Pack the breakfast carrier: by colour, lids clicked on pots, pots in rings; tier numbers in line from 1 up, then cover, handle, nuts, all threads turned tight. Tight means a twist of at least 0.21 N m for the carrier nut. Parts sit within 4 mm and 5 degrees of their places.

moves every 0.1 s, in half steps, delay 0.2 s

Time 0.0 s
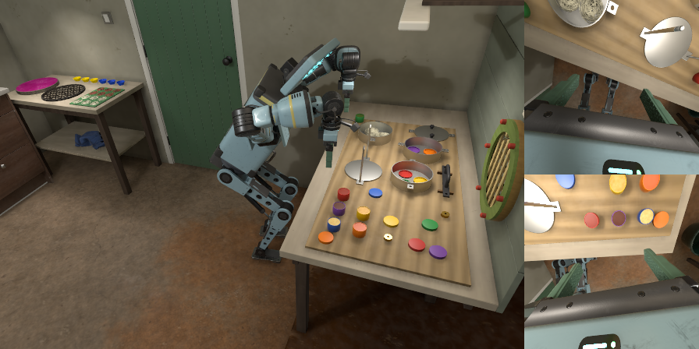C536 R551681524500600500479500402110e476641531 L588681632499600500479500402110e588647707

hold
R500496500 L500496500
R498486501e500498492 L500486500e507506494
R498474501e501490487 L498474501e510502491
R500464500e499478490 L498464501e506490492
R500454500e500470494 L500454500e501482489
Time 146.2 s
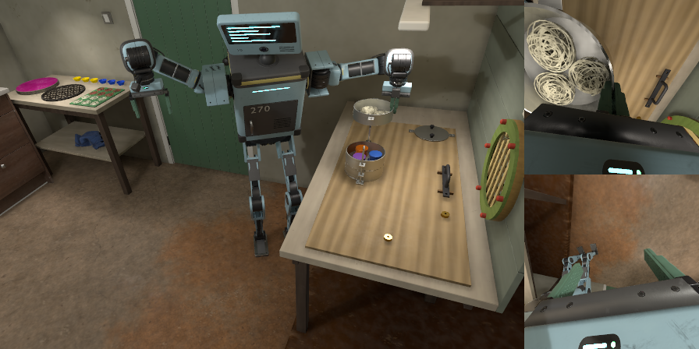C536 R388638552500600500401500487110e366603624 L628676590500600500593500463003e642647662

L466518426499498502500
L476514448
L486508471
L493502487e498498486
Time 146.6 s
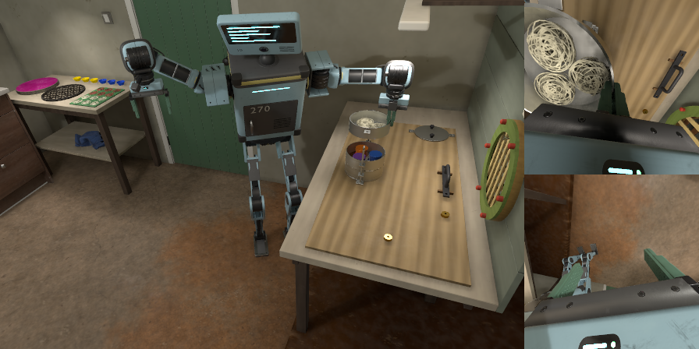C536 R388639552500600500401500487110e366603624 L621681574500600499593500464003e641653644

Le499494498
hold
hold
hold
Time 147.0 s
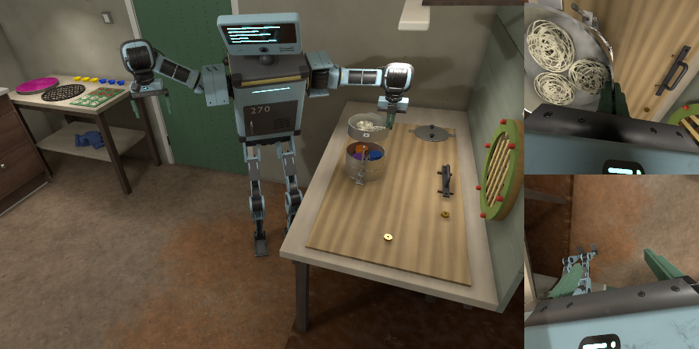C536 R388638552500600500401500487110e366603624 L620681573500600499593500464003e641653643

hold
hold
L498506501502502501500
L498518499
L498530499502502501500
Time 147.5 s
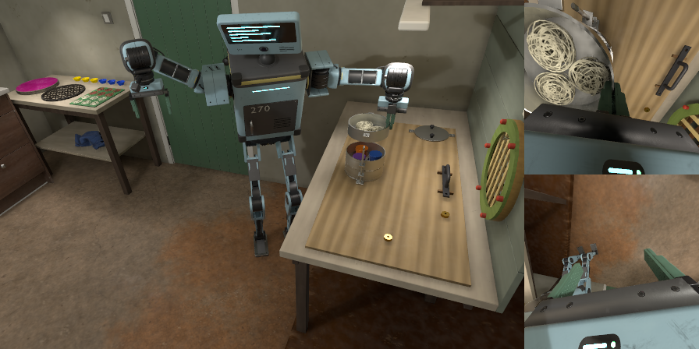C536 R388639552500600500401500487110e366603624 L620681573500600499593500464003e641653643

L498538501502504501500
L498540501
L498536501
L500528500
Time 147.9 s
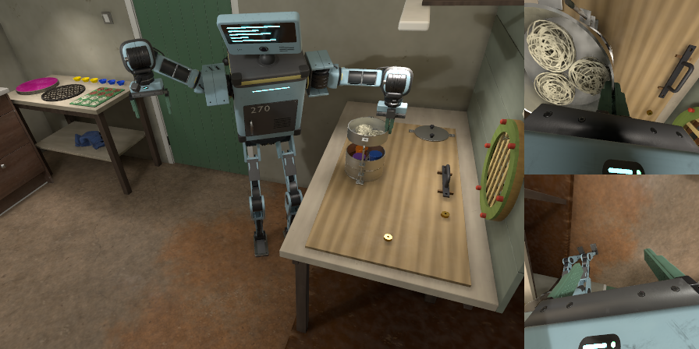C536 R388638552500600500401500487110e366603624 L619689573500600501592500461003e641654644

L500522500
L498516501
L498516501
hold
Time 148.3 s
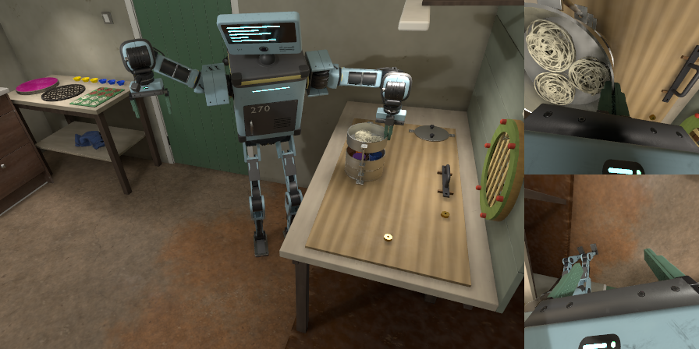C536 R388638552500600500401500487110e366603624 L619695573500600502592501462003e641656644

hold
hold
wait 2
L502504499
hold
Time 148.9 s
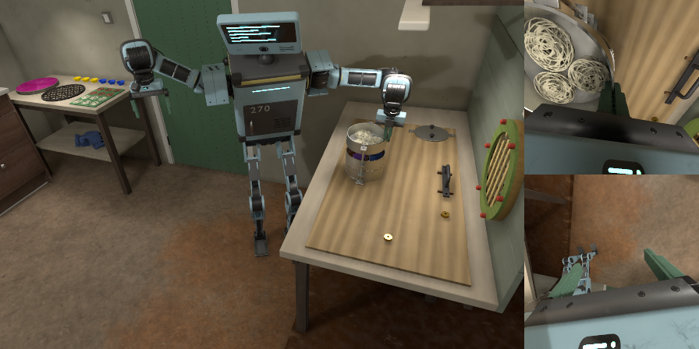C536 R387639552500600500401500487110e366603624 L619696573498600502592502461003e641656645

L501504498498502499500
L503504495
L503504495498502499500
L502504499499502498500
L500500500
hold
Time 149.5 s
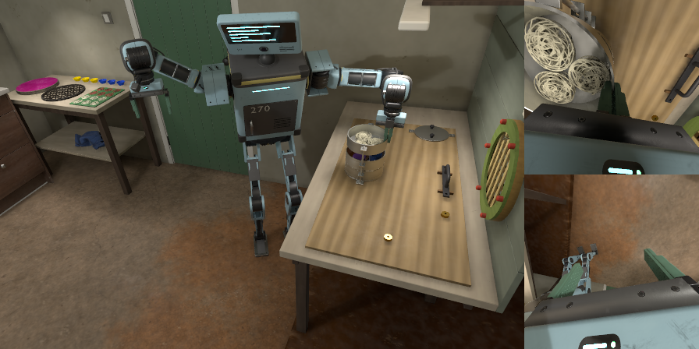C536 R388639552500600500401500487110e366603624 L620697572500600501592501460003e641656645

L500496500
hold
L500498500499500502500
L500500500497500505500
L500502500497502505500
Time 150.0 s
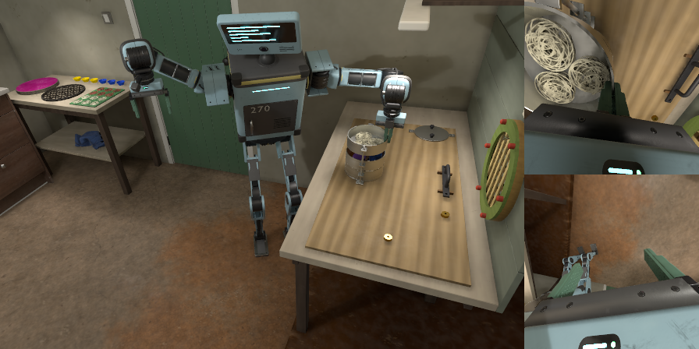C536 R388638552500600500401500487110e366603624 L620697572500600501592500460003e641656645

L500502500497502503500
hold
L500498500499500502500
hold
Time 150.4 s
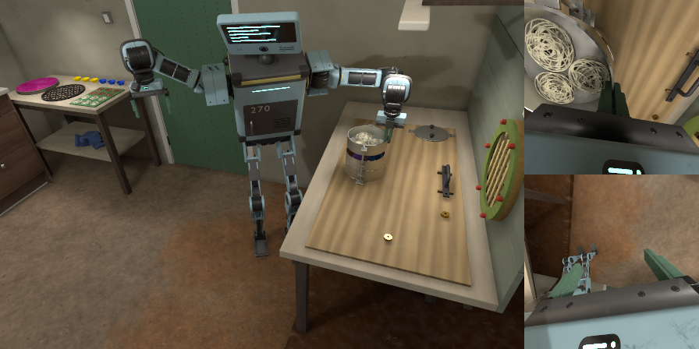C536 R388638552500600500401500487110e366603624 L620698572498600498591501459003e641655647

hold
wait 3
L498496501
L498494501499500502500
L500492500
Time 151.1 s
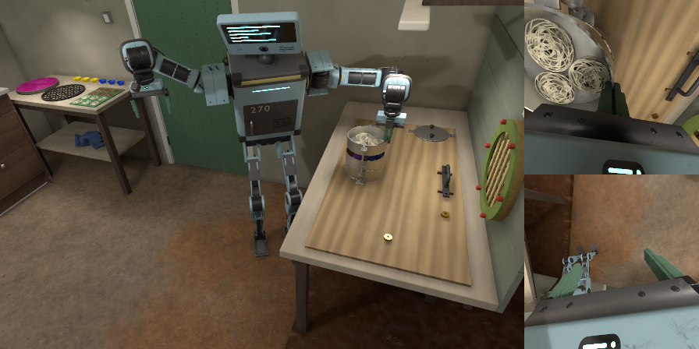C536 R388638552500600500401500487110e366603624 L620697572498600497591501460003e641655647

L500490500499500502500
hold
hold
hold
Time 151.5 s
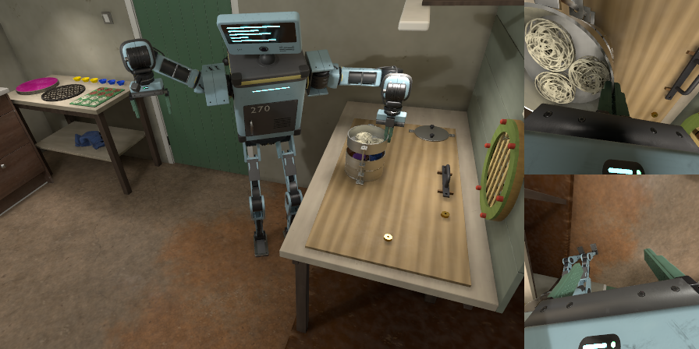C536 R388638552500600500401500487110e366603624 L620696572497600496591501460003e641655648

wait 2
L498500501
L499502502
L497506503
L499510502
L498512501
